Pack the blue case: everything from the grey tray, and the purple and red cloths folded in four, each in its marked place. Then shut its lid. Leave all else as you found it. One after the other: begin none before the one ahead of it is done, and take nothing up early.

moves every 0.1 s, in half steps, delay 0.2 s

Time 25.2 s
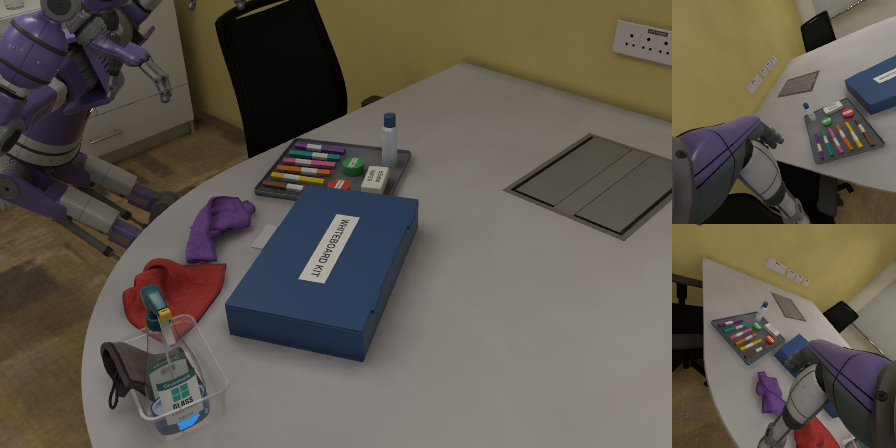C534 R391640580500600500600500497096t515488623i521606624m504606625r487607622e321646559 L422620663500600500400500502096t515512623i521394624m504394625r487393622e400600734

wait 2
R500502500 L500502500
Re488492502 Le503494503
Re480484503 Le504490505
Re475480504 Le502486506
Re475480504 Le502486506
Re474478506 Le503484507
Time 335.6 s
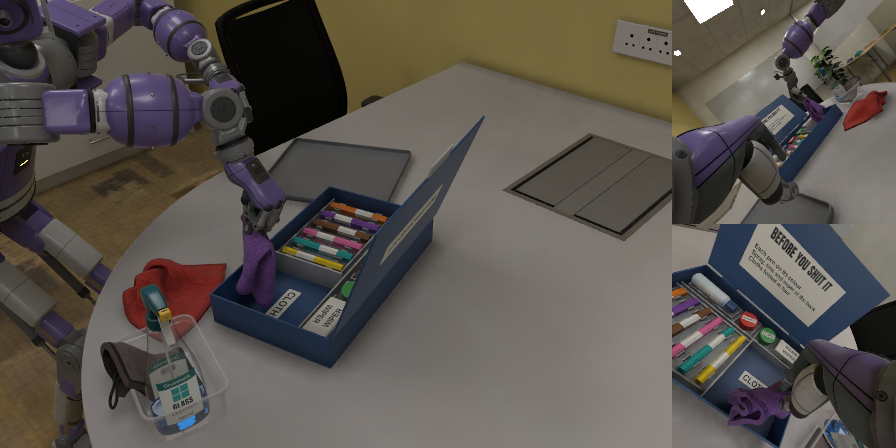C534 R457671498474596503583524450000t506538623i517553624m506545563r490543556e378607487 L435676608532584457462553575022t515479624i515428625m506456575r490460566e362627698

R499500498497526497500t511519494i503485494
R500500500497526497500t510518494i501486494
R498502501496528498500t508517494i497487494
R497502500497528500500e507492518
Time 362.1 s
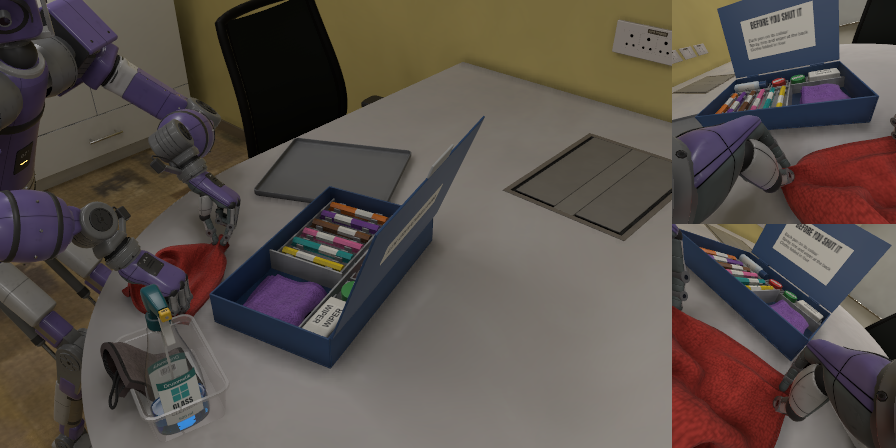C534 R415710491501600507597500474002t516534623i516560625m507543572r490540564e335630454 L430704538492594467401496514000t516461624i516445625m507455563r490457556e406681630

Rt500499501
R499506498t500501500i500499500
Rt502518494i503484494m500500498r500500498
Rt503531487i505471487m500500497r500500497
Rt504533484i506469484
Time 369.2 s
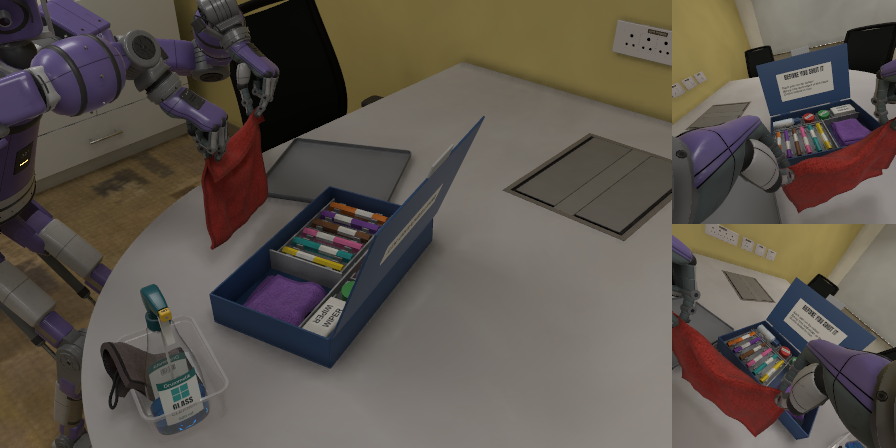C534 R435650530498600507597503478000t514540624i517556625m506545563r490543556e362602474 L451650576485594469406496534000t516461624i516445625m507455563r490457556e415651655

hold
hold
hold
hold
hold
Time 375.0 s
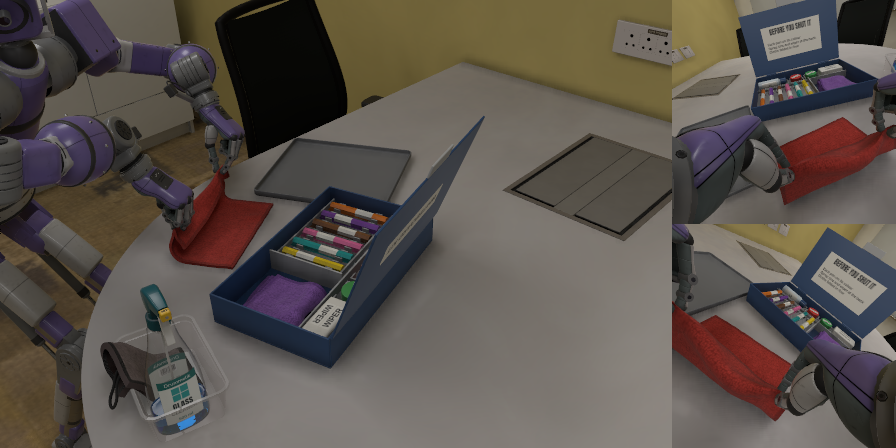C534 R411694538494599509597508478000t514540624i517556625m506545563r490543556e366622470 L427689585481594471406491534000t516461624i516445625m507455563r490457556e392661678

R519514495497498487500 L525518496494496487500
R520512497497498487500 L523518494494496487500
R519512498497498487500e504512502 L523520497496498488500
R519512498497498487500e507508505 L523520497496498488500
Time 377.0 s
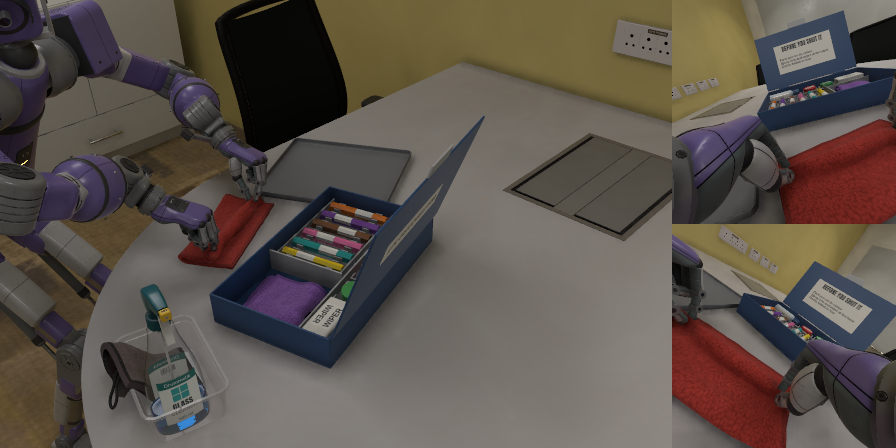C534 R424706535522598503596479481000t515540624i517556625m506545563r490543556e369635472 L442706582509592462407521529000t516461624i516445625m507455563r490457556e384672677

R491480502495500478500 L490480503494500479500
R490480503496500475500 L491478505493500475500
R491482502494500474500 L493480503492500473500e470504514
R493482501494500474500 L494484502493500475500
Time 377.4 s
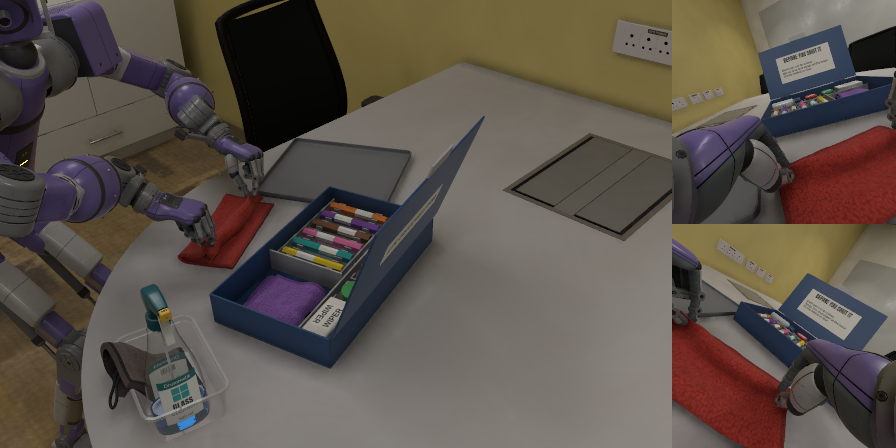C534 R424703536531595501593469482000t515540624i517557625m506545563r490543556e368636472 L442703583517590459409530528000t516461624i516445625m507455563r490457556e380672679

R496486501494500477500 L496486501492500478500
R498492501496500483500 L497492500493500482500
R498498501497500487500e505508506 L500498500496500488500
R500500500
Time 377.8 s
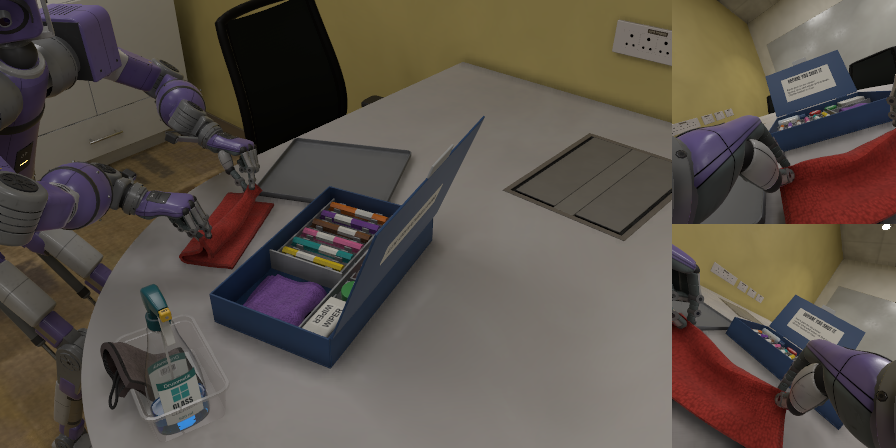C534 R423699536548588498586452483000t515540624i517557625m506545563r490543556e368640472 L441699583533583455416547526000t516461624i516445625m507455563r490457556e374674681

hold
L500500500
hold
L500498500
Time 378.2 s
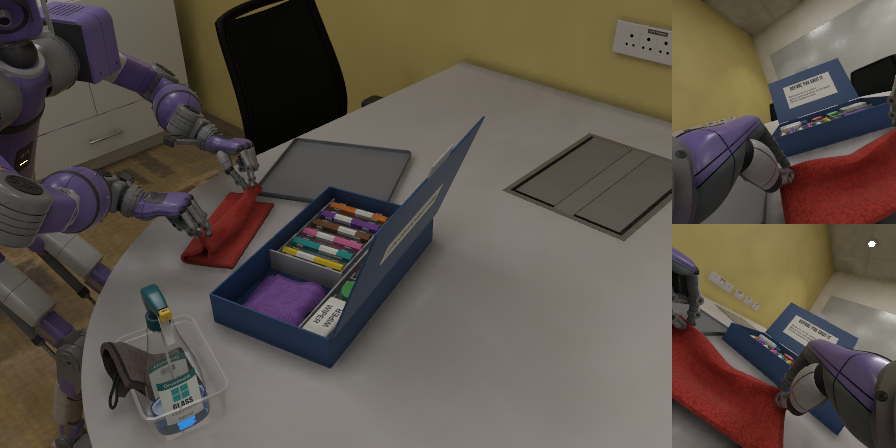C534 R423698536553585497583447484000t515540624i517557625m506545563r490543556e368641472 L441698583537580453419552525000t516461624i516445625m507455563r490457556e371676680

R502494499500500497500 L500494500500500497500
R502488496 L503488500499500496500
R505484496499500496500 L507484499498500494500
R510482497499500496500 L512482496
R516484495498500494500 L516484495499500496500
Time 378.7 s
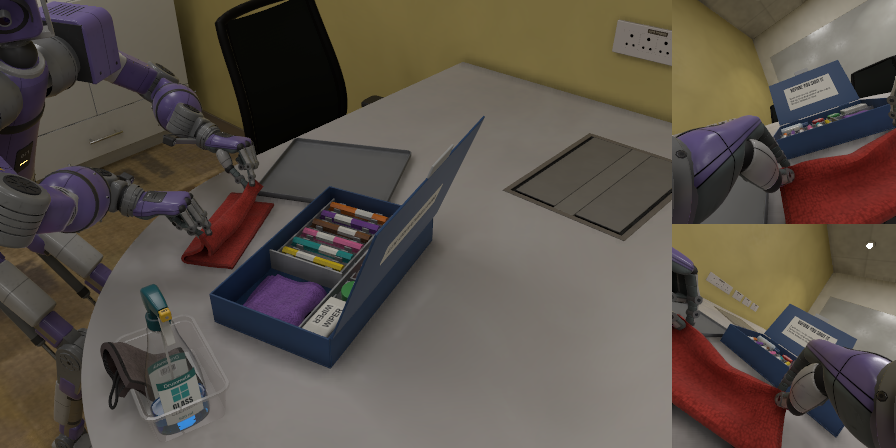C534 R423697535554584497583446484000t515541624i517557625m506545563r490543556e368640472 L441697583539579453420554525000t516461624i516445625m507455563r490457556e371675680

R521488494499500496500 L519490492499500496500
R522500492 L521500494
R519510492e504498505 L521510494499500498500
R513520494 L515518496
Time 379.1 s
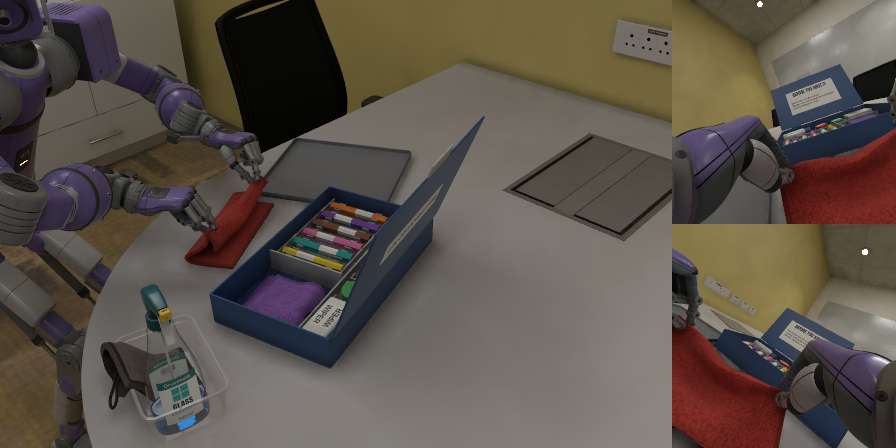C534 R427694534557582496581443484000t515541624i517557625m506545563r490543556e367639471 L445694582541578452421557525000t516461623i516445625m507455563r490457556e373676679

R509526498 L509526498
R503528500 L502530499
R498530501 L497530500
R494526502 L494526502501500502500
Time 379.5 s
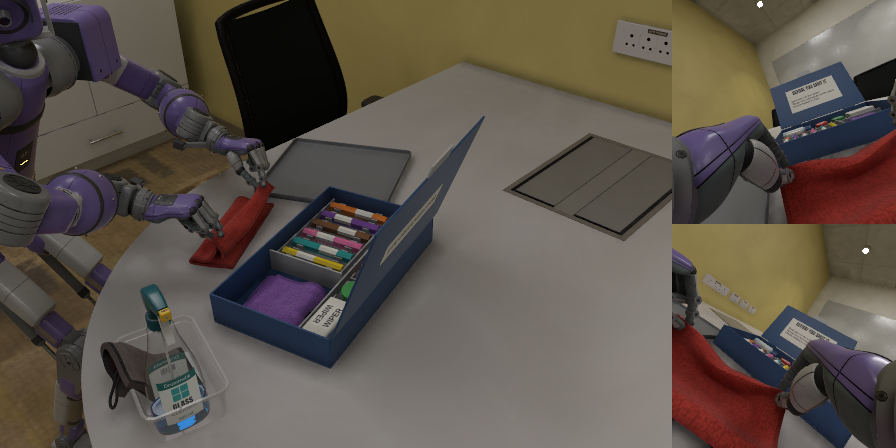C534 R429698533557582496581443484000t515541624i517557625m506545563r490543556e368640472 L448698581541577452422557524000t516461623i516445625m507455563r490457556e373679677

R491526502500500503500e504510505 L493526503501500504500
R488522504501500504500 L488522504501500504500
R485518504502500506500 L487518506501500504500
R485514504501500504500 L485512504501500504500
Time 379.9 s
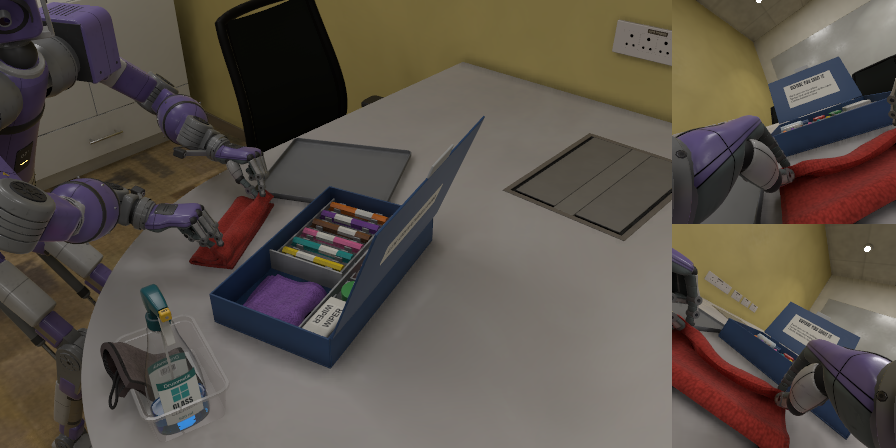C534 R428704534556583496581444485000t515541624i517557625m506545563r490543556e368644473 L446704581540578452421556525000t516461623i516445625m507455563r490457556e371681676

R488510504501500504500 L488510504501500504500
R493506503 L493506503
L498502501501500502500
hold
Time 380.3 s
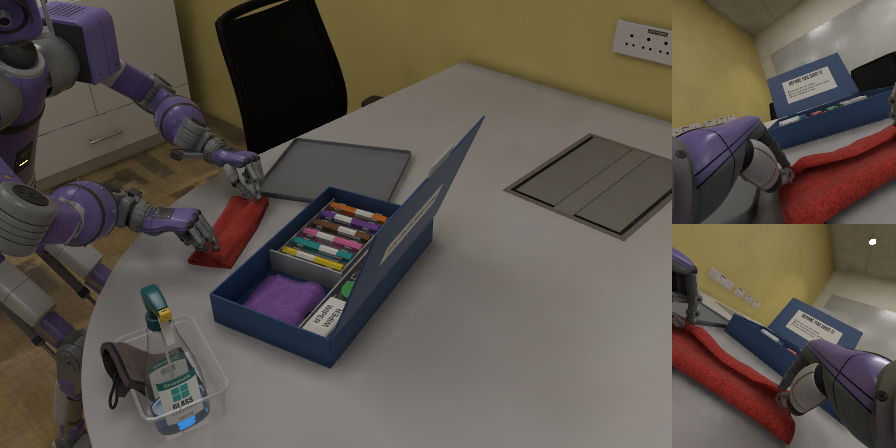C534 R425707535553585497583447484000t515540624i517557625m506545563r490543556e368645473 L444706582538580453419553525000t516461624i516445625m507455563r490457556e369681677

hold
hold
R500498500 L500498500
R500494500500500503500 L497494500501500502500
R498488501501500504500 L497488500501500504500e516484507
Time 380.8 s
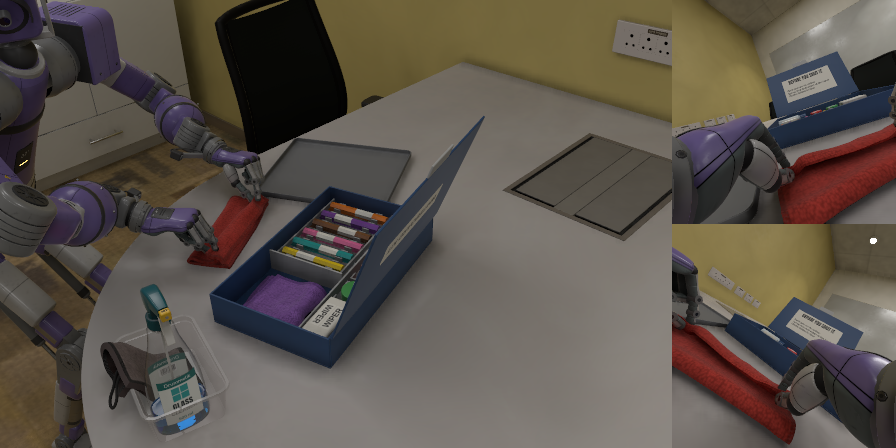C534 R425707535553585497583447484000t515540624i517557625m506545563r490543556e368646473 L444707582537580453419553525000t516461624i516445625m507455563r490457556e369681677

R498480501502500509500 L496478501502500509500
R496474501503500513500 L494468502504500512500
R491470502504500517500e499460493 L490460503505500516500
R490468503505500522500 L485458504506500521500
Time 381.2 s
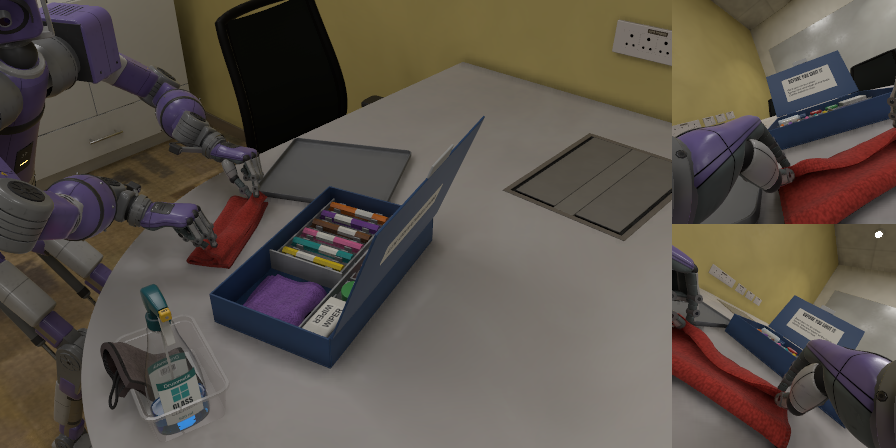C534 R425704535549587498586451483000t515540624i517557625m506545563r490543556e368643473 L443703582534582454417549526000t516461624i516445625m507455563r490457556e372678679

R488470504504500525500 L481458505507500525500
R485470504504500527500 L477460506510500528500
R483472504507500531500 L472462507511500530500
R481474505506500533500e496450498 L469462507509500531500
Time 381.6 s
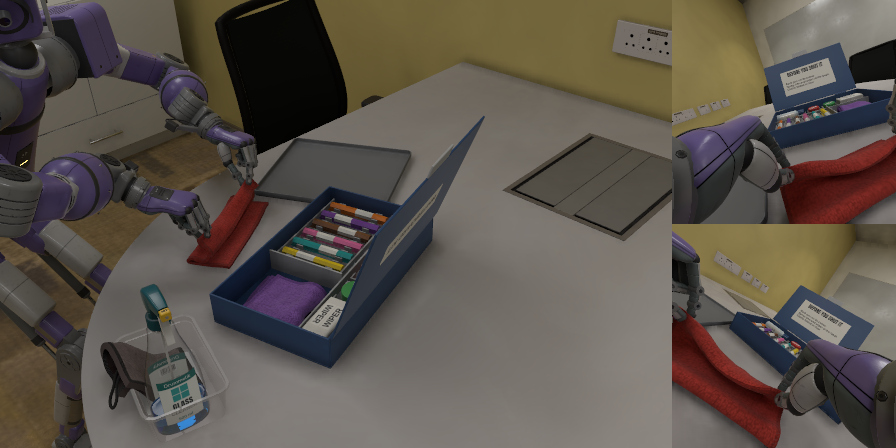C534 R422698536535594500592466482000t515540624i517556625m506545563r490543556e367635471 L439695583521589458410534527000t516461624i516445625m507455563r490457556e380669681

R478480505505500532500e497454500 L468470508509500531500
R478486505505500529500e496462498 L469480509510500528500
R478494505506500526500 L468488508507500525500
R481498505503500520500 L472494507506500521500e510486500
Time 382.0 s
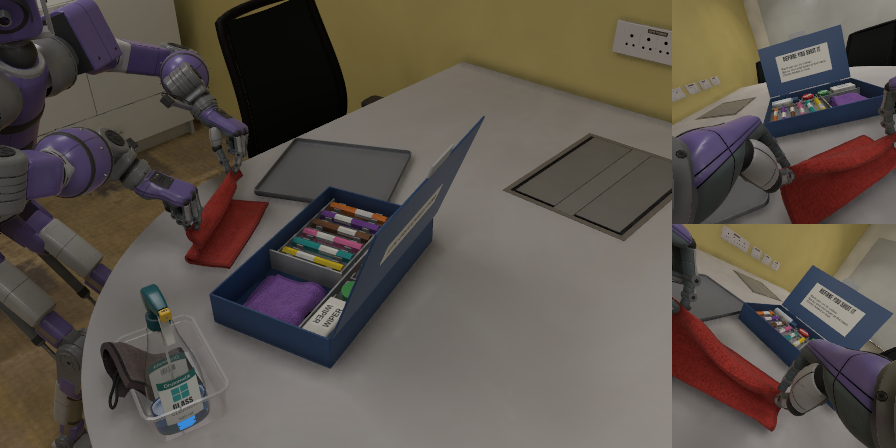C534 R417693537513599504597488481000t515540624i517556625m506545563r490543556e366626470 L432688585501594465405512529000t516461624i516445625m507455563r490457556e386662681

R485500504504500515500 L481500505505500516500
R490504503503500510500 L488504504503500510500
L493504501502502506500
R498500501500500503500
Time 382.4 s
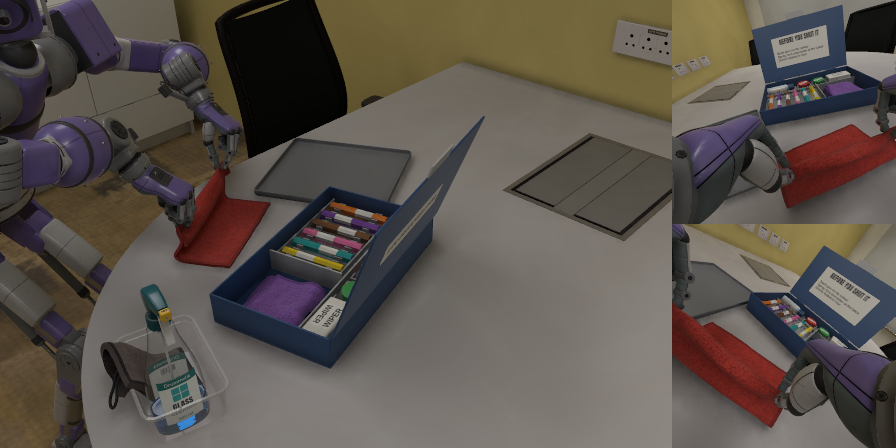C534 R412693538499600507598502481000t515540624i517556625m506545563r490543556e366621470 L426687587488594469404497529000t516461624i516445625m507455563r490457556e389659681

L500500500
hold
hold
hold
hold
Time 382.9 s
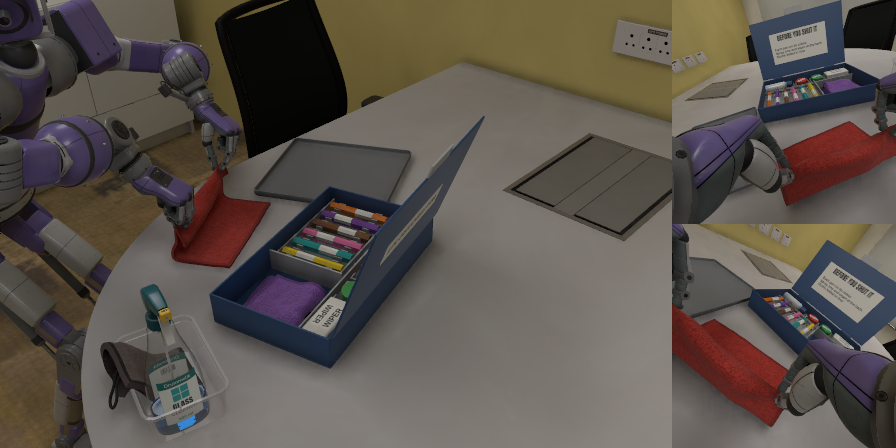C534 R412693538497600507598504481000t515540624i517556625m506545563r490543556e366621470 L425687587486594469405496530000t516461624i516445625m507455563r490457556e389659681

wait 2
R502504499498500491500 L503504500497498493500
R504506499497500484500 L508508501495498484500
R506510498496500475500 L514512499491500476500
R509512498493500469500 L520514497490502472500
R512512498492500468500 L522518495491500469500
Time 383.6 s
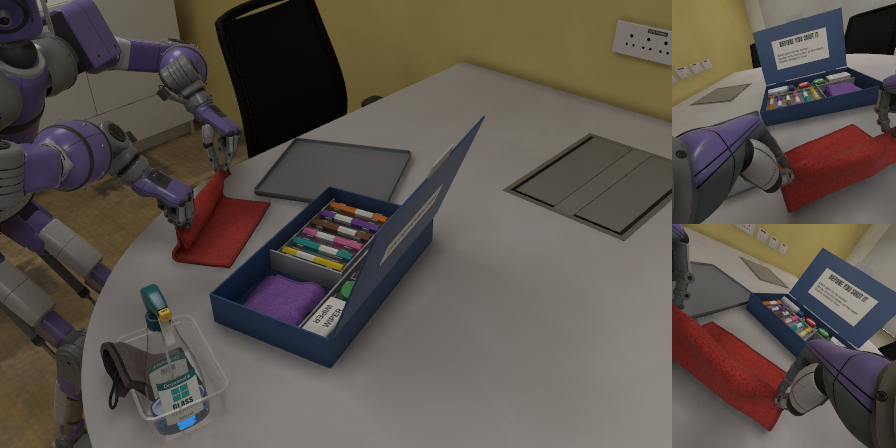C534 R413694538505600506598496481000t515540624i517556625m506545563r490543556e366623470 L427688587494594467404504529000t516461624i516445625m507455563r490457556e387659682

R514510499494500467500e508532504 L525520493489500468500
R517512496494500467500e509534508 L527522492489500468500
R519514495494500467500e509538511 L529524492489500468500
R519518495493500469500 L531528493491500469500
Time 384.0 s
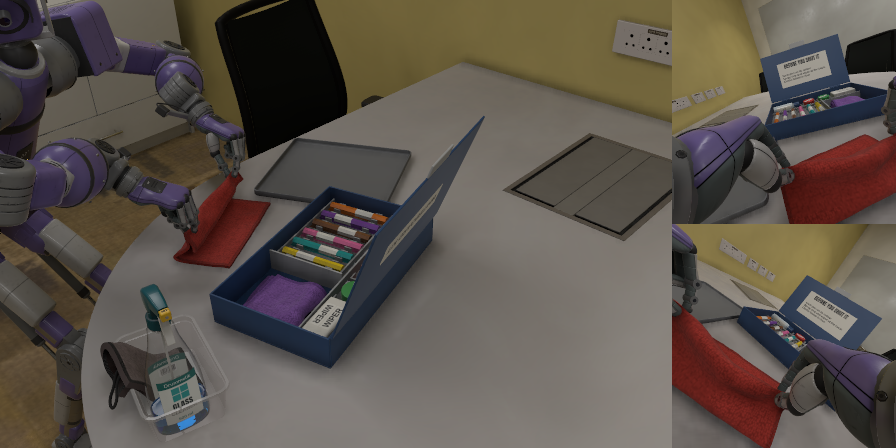C534 R416696537528596502594473482000t515540624i517556625m506545563r490543556e367630470 L433692585514591460408527528000t516461624i516445625m507455563r490457556e382662684

R519520495495500471500 L526532494490500472500
R517522496494500477500 L522532495494500477500
R513524497496500483500 L517532496495500484500
R509524498 L513530497497500490500
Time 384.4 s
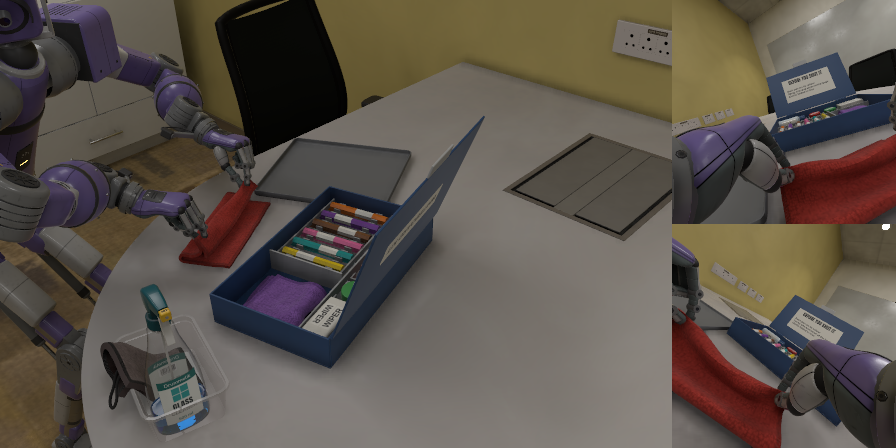C534 R421699536548588498586452483000t515540624i517556625m506545563r490543556e368638472 L439698584532583454416547526000t516461623i516445625m507455563r490457556e375670683

R506524498 L509530498e490518490
R504520499e492524499 L504522499501498502500
R502518499500500503500e488524494 L502518499501498504500
R499514498501500504500 L500514500501500504500
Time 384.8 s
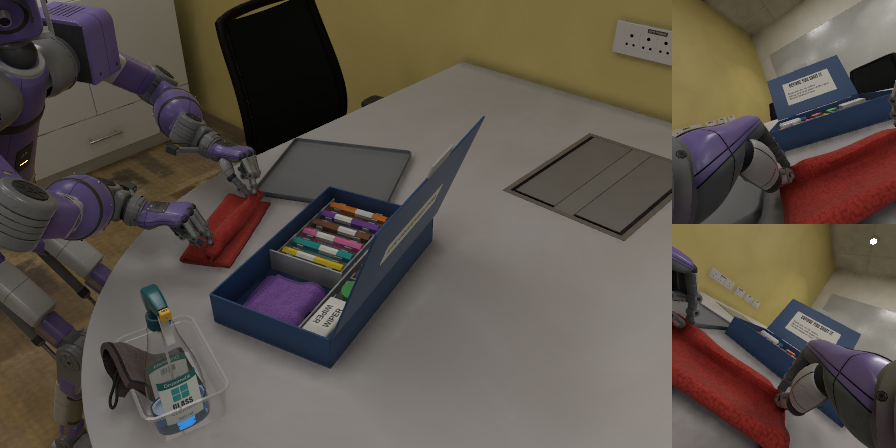C534 R423704536553585497584448484000t515540624i517556625m506545563r490543556e369643473 L442704583537580453419553526000t516461623i516445625m507455563r490457556e370676680

R500510500501500504500 L498510501501500504500
hold
R500502500501500502500
hold
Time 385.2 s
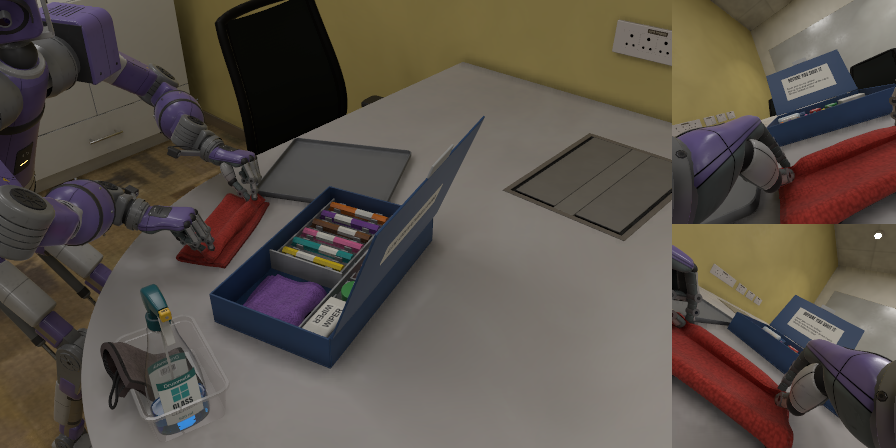C534 R423707536551586497585450484000t515540624i517556625m506545563r490543556e367647473 L441707583535582454417550525000t516461623i516445625m507455563r490457556e371677680

hold
R500506500 L500506500
R500510500 L500512503
R503508500t502512496i502487495m500500502r500499502 L501510502t500488496i502512496m500500502r500501502
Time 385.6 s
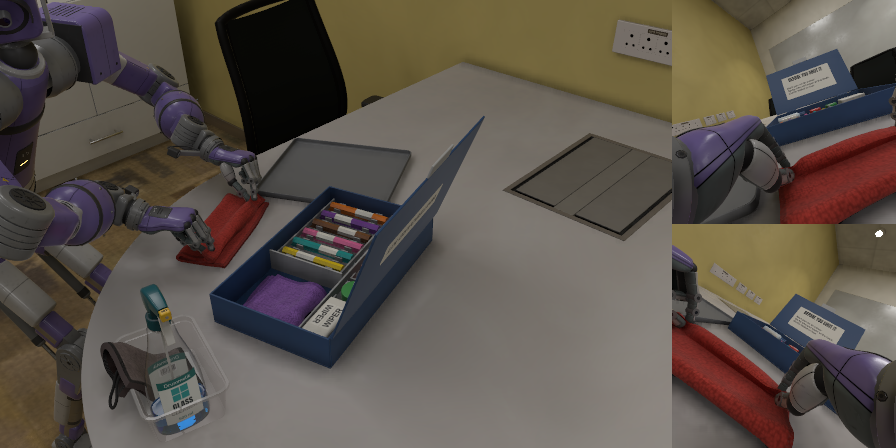C534 R423707535550586498585450483000t515540624i517556625m506545563r490543556e367647473 L441707583535582454417550525000t516461623i516445625m507455563r490457556e371677680

R504502499t501502499i500496498m500500504r500498506 L504502502t499498499i500502499m500501504r500502506
R506500498t500494501i499503500m500498508r500499507 L507500499t499505501i499496501m500501509r500502506
R507498497m500499509r500500507 L507498499t499505501m500501506r500501506
R509498498t501489501i499507500r500499505 L506498498t499510501i499492500r500501505
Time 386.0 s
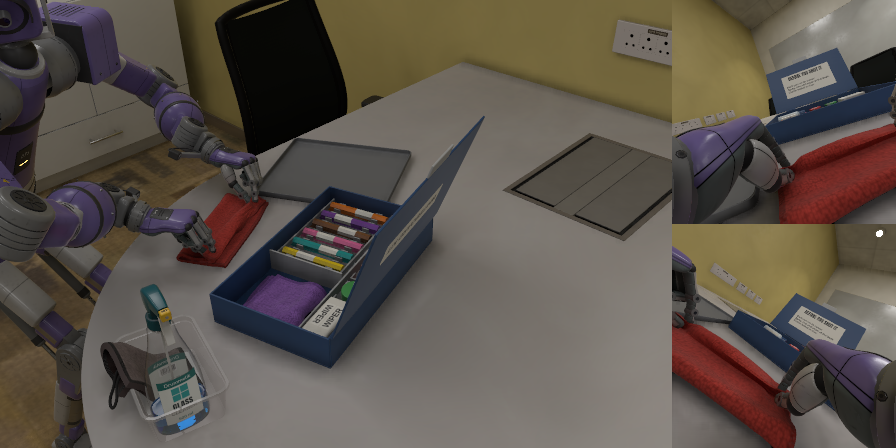C534 R423708535550586498585450483000t515540624i517557625m506544566r490541559e367647473 L442708584535582454417550525000t516461624i516444625m507456566r490459560e370677679

R509498498t500491501i499504500m500501503 L506496498t499507501i500497500m500500502
R507498499t500486500i499507500m500500502 L506498498t499512500i500493500
R506498498t500490500i499502500m500500501 L506498498t499508500i500498500m500500502
R506498498t501485500i500507500 L507496497t499513500i500493500m499500502
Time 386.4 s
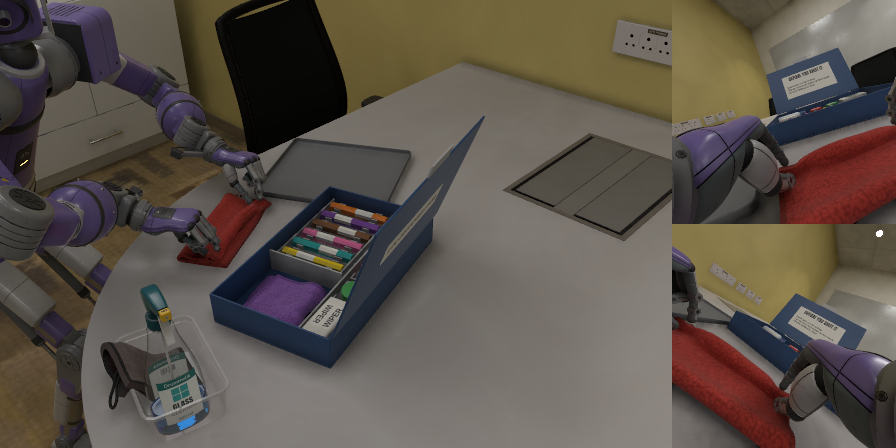C534 R425707535550586498585450483006t515533624i515562625m506544574r490540566e367647473 L443707583535582454417550525006t515468624i516438625m507457572r490460565e372677679

R504500499t501489501i500503500 L507496497t499509500i500498500
R504500499t500485500i500507500 L506498498t499513500i499493500
R504500499 L504500499t499512500
Rt500488500
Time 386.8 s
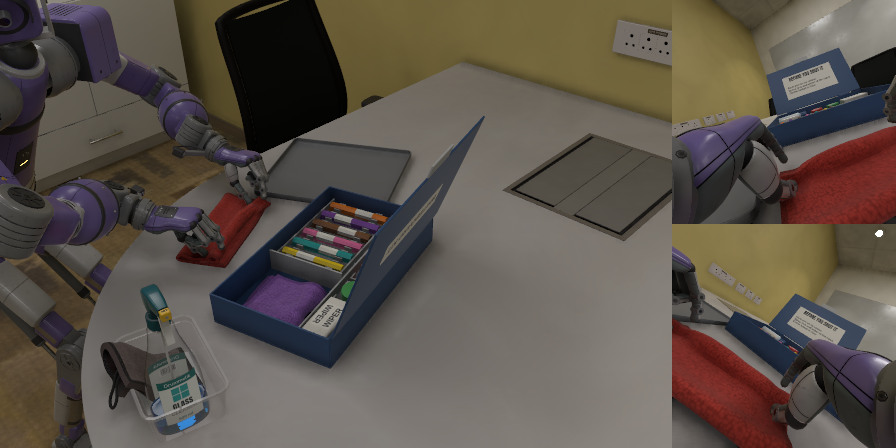C534 R426706535550586497585450483017t516524623i515568625m506544575r490540566e367646473 L445706583535582454417550525017t515477624i516433626m506457574r490460566e373677679

Rt500491501 Li500498500
L500502500
Rt499493502 Lt499506501
R498504501t499494502 Lt499505501
R498498501t499495501 Lt499504501
R500488503t499495501e506484501 Lt498503501
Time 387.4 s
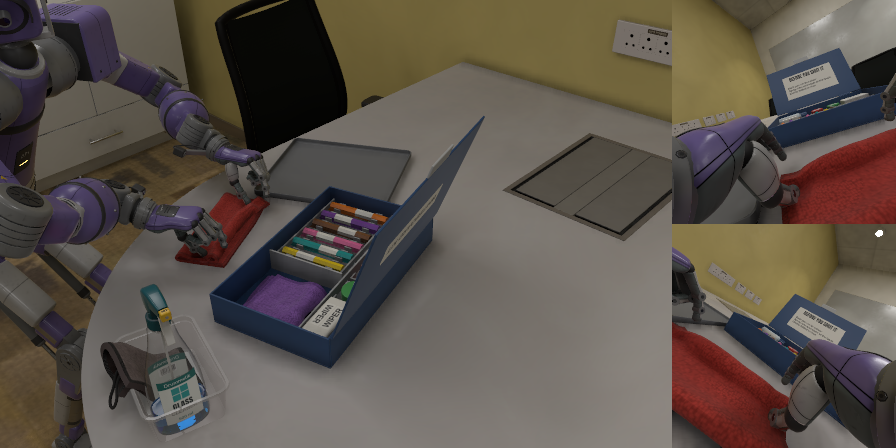C534 R427706534550586498585450483025t516518624i515572625m506544575r490540566e367645472 L445706583535582454417550525025t515482624i515428626m506457574r490460566e374677678

R501476504501500504500t499496501
R503468510502500509500t500501500 Lt498502501
R508476519504502517500t500505499i500498500m500500499
R511488527506502526500t501511498i501493499m500500497r500501498 Lt498501501
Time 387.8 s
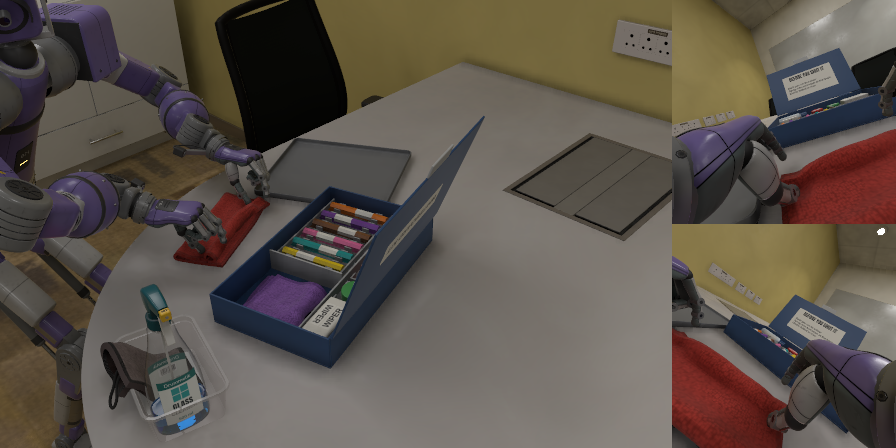C534 R427702535548588498586452483029t515514625i515572625m506544575r490540566e368643472 L445706583535582454417550525025t515482624i515428626m506457574r490460566e374677678

R514496530507502531500t500502499i500501500m499500500r500500501
R512496531507502531500t500505500i500497500m499500500r500501500e528472526 Lt499501500
R512498531507502531500t499500501i499503501m500500502r500500501e528472526
R514500530507502531500e526476526
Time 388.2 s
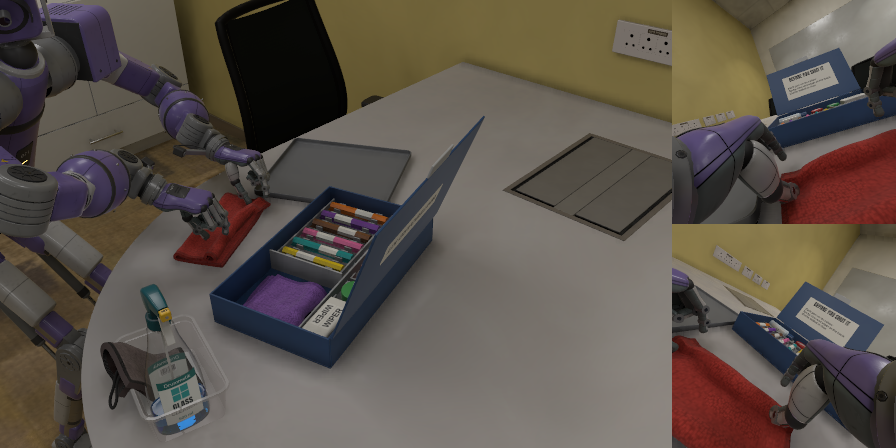C534 R428700541532595501593469480020t515521624i516570625m506544573r490540565e371638475 L445706583535582454417550525023t515480625i515428626m506457574r490460566e374677678

R511506527507502531500
R509516521507502528500 Lt498502500
R506530511505502522500
R505536503504500517500
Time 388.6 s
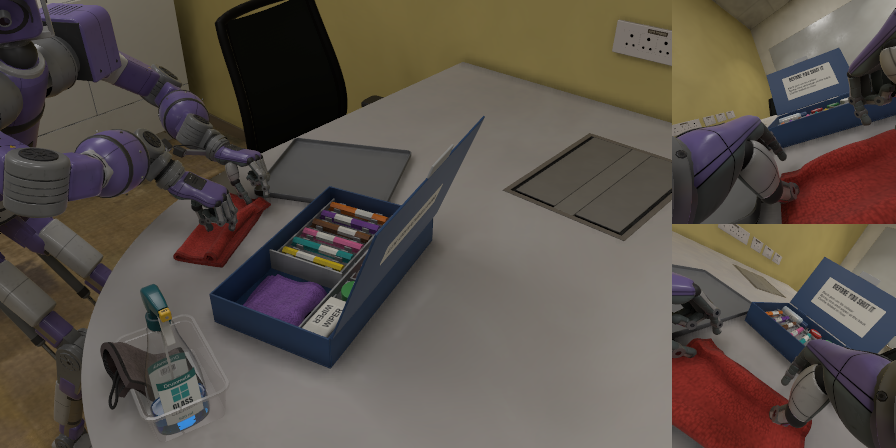C534 R430701547510599505597491478021t515522625i515571626m506543574r490541566e377633480 L445706583535582454417550525022t515479625i515428626m506457574r490460566e373677678

R503534500503500510500
R502524499503500507500
R500514500501500504500
hold
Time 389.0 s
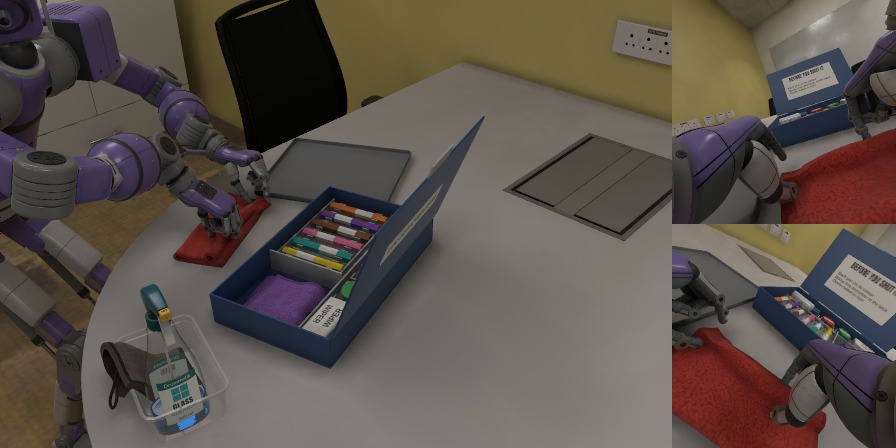C534 R430708548499600508597502477021t515522625i515571626m506543574r490541566e378636483 L445706583535582454417550525022t515479625i515428626m506457574r490460566e373677678

hold
Rt500502500i500498500 Lt499502499
Rt501508499i501492499m500500499
Rt501513497i501487497m500500497r500500497
Rt502516496i502485496 Lt499502500
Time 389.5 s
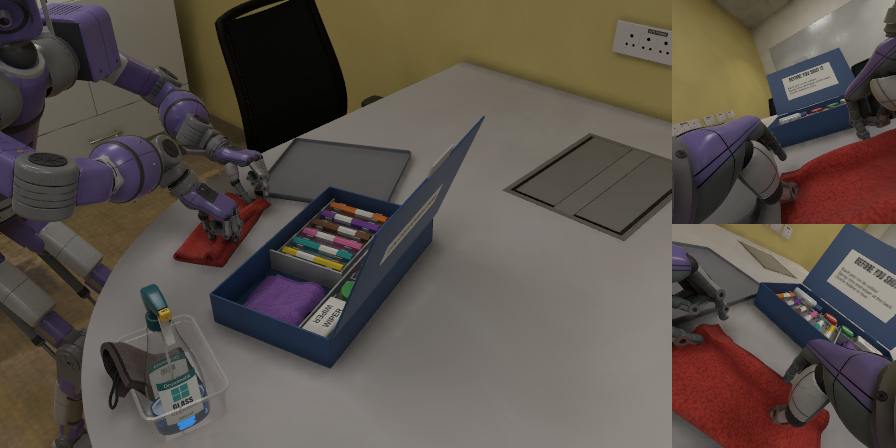C534 R430709548498600508597504477019t515523625i515571626m506543574r490541566e379637483 L445706583535582454417550525022t515479624i515428626m506457574r490460566e373677678

Rt501511497m500500497r500500497
Rt501507498i501494498m500500497r500500497 Lt499502501
Rt500505499i500495499m500500497
Rm500500497r500500497
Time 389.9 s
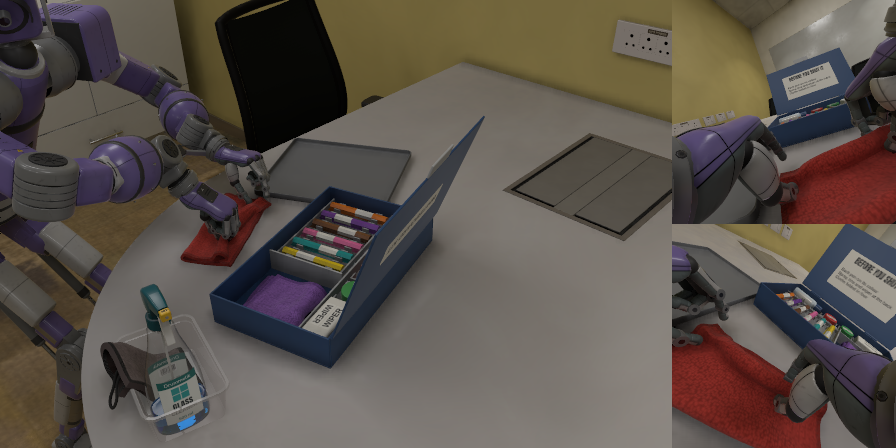C534 R430709548498600508597504477000t516537622i517557623m506543571r490541563e379637483 L445706583535582454417550525022t515479623i515428626m506457574r490460566e373677678

Rt500506499i501494499m500500497r500500497
R502498499t500507498i501493498m500500497
Rm500500497r500501497
Rt500508498i501492498m500500497
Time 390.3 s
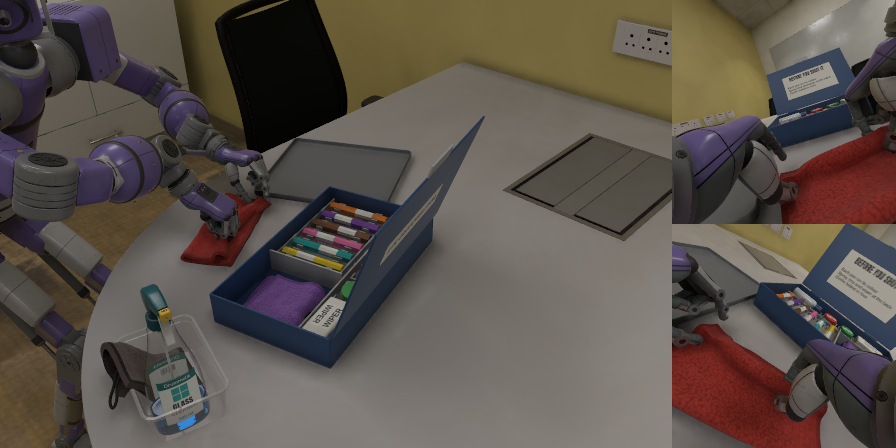C534 R430709548498600508597504477000t516537622i517557623m506544567r490541559e379637483 L445706583535582454417550525022t515479624i515428626m506457574r490460566e373677678

R500500500
Rm500501498r500501499
Rt500509497i501491497
Rt500510497m500501499r500501499
R500500500
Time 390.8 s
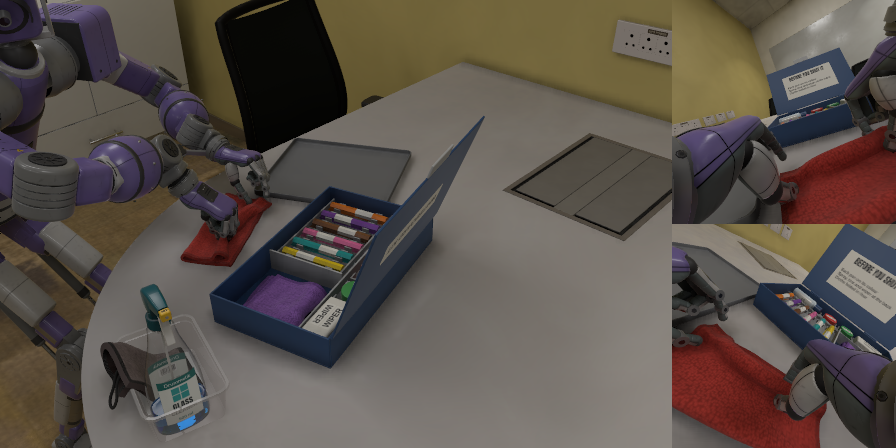C534 R430708548498600508597504477000t516537623i516556624m507544563r490542556e378637483 L445706583535582454417550525022t515479624i515428626m506457574r490460566e373677678

Ri502490497 Lt499503501
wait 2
Rt500511497
R500498500i501490496e503494503
R500494500499500496500i501489496e501492502
R498490501498500491500t500512496
R494482502496500483500
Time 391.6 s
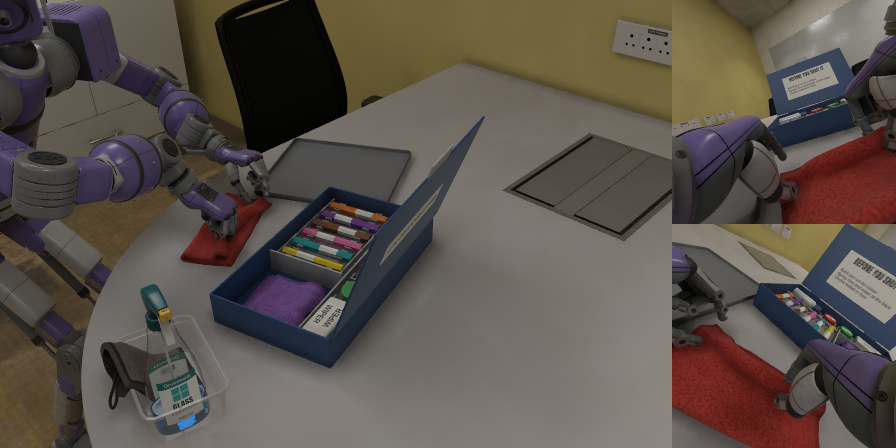C534 R430708548498600508597503477000t516538623i516556625m507545563r490543555e379636483 L445706583535582454417550525022t515479625i515428626m506457574r490460566e373677678

R490476503494500477500
R485472504493500472500
R481472505491500469500e502500499
R479472506493500469500i502487495e504502505
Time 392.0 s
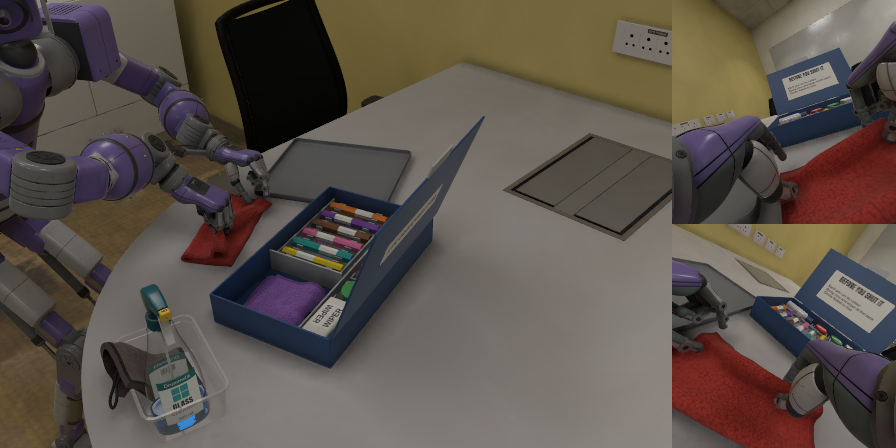C534 R429704548512599504597489478000t516538623i516556625m507545563r490543555e378636482 L445706583535582454417550525022t515479625i515428626m506457574r490460566e373677678

R481472508495500471500e506504511 Lt499503500
R481478505493500475500
R485484504495500481500
R491492502497500490500
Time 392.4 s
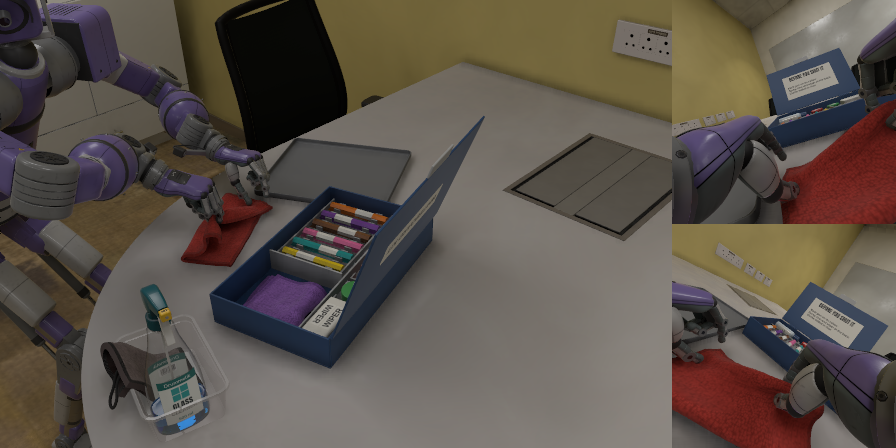C534 R426697549533594500592468479000t516539623i516557625m507545563r490543555e379636483 L445706583535582454417550525022t516479625i515428626m506457574r490460566e373677678

R497496500
Lt496503499
hold
Lt495503500
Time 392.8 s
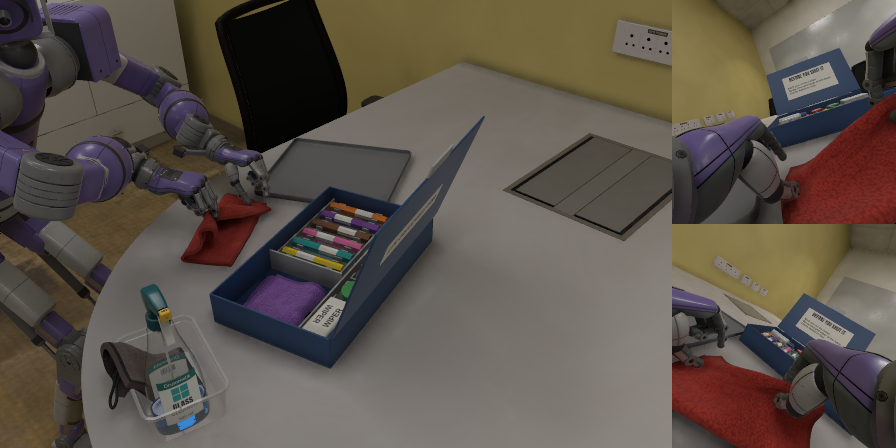C534 R425696550539592498590461479000t516539623i516557625m507545563r490543555e379637484 L445706583535582454417550525022t517479625i515428626m506457574r490460566e373677678

hold
R503498500t500509497i502489496m500500501r500500501 Lt495502500
R508496501t500504499i501495498m500498504r500499505
R511496501t499494501i499504500m500497507 Lt495502500
